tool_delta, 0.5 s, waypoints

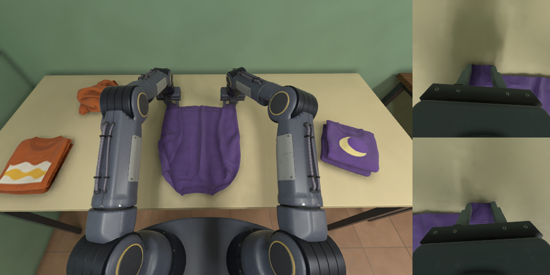R 121 659 684, 0 94 35, 100 0 0, 44. L -174 660 686, 0 94 34, 100 0 0, 44. Base. Head 0 54. Camera 680, 0 81 58, 100 0 0

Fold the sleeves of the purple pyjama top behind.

R499500502500499500500 L500500502500500499500 B500500500
